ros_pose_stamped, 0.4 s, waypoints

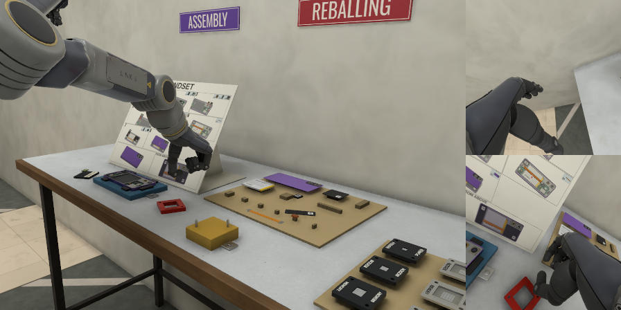R 291 -358 66, 5 16 -99, 93 -36 -1, 9, tips 17 30 106, 18 64 108, 6 43 74, -10 40 66, -21 39 59. L 493 278 445, 0 0 -100, -100 0 0, 96, tips 15 12 123, 21 -106 124, 4 -106 125, -13 -107 122, -28 -104 102. Base. Camera -424 -785 335, 89 38 -25, 40 -92 1
right_pose: {position: {x: 0.2910, y: -0.3575, z: 0.0660}, orientation: {x: -0.821, y: -0.565, z: -0.068, w: 0.051}}
right_gripper: {position: 0.0090}
right_thumb: {thumb_x: 0.0171, thumb_y: 0.0299, thumb_z: 0.1064}
right_index: {index_x: 0.0176, index_y: 0.0644, index_z: 0.1075}
right_middle: {middle_x: 0.0063, middle_y: 0.0434, middle_z: 0.0741}
right_ring: {ring_x: -0.0097, ring_y: 0.0400, ring_z: 0.0659}
right_little: {little_x: -0.0211, little_y: 0.0386, little_z: 0.0592}
left_pose: {position: {x: 0.4932, y: 0.2776, z: 0.4453}, orientation: {x: 0.707, y: -0.707, z: 0.000, w: 0.002}}
left_gripper: {position: 0.0960}
left_thumb: {thumb_x: 0.0151, thumb_y: 0.0120, thumb_z: 0.1231}
left_index: {index_x: 0.0211, index_y: -0.1057, index_z: 0.1242}
left_middle: {middle_x: 0.0040, middle_y: -0.1062, middle_z: 0.1253}
left_ring: {ring_x: -0.0125, ring_y: -0.1069, ring_z: 0.1215}
left_little: {little_x: -0.0281, little_y: -0.1044, little_z: 0.1022}
base: {forward: 0.0000, left: 0.0000, turn_left: 0.000}

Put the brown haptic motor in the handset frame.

right_pose: {position: {x: 0.2916, y: -0.5184, z: 0.0664}, orientation: {x: -0.823, y: -0.561, z: -0.072, w: 0.050}}
right_gripper: {position: 0.0092}
right_thumb: {thumb_x: 0.0171, thumb_y: 0.0298, thumb_z: 0.1064}
right_index: {index_x: 0.0172, index_y: 0.0641, index_z: 0.1074}
right_middle: {middle_x: 0.0062, middle_y: 0.0437, middle_z: 0.0737}
right_ring: {ring_x: -0.0098, ring_y: 0.0399, ring_z: 0.0659}
right_little: {little_x: -0.0208, little_y: 0.0386, little_z: 0.0592}
left_pose: {position: {x: 0.4931, y: 0.2780, z: 0.4456}, orientation: {x: 0.707, y: -0.707, z: 0.000, w: 0.002}}
